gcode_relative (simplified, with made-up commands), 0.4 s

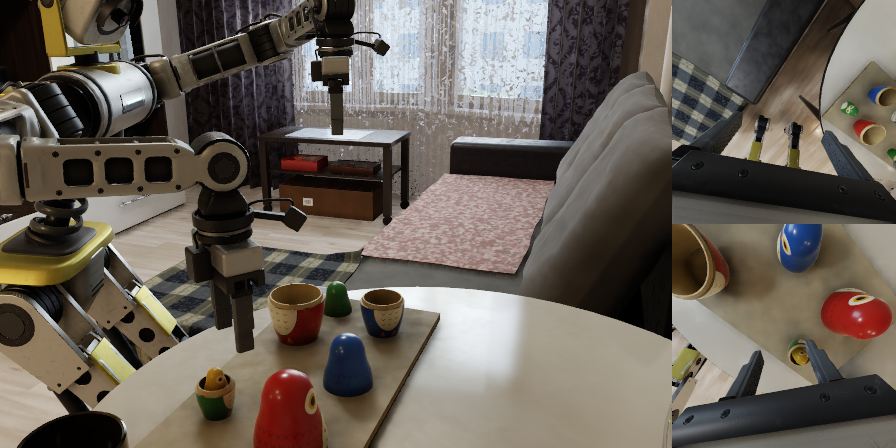R 346 -430 103, 0 0 -100, 52 -85 0, 59. L 472 40 278, 0 0 -100, 0 -100 0, 110. Base. Camera 490 -1098 458, -2 95 -31, 100 1 -3

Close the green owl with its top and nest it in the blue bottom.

T1 G91 G1 X45.8 Y86.6 Z12.2 A-0.2 B0.2 C8.8 S58.9
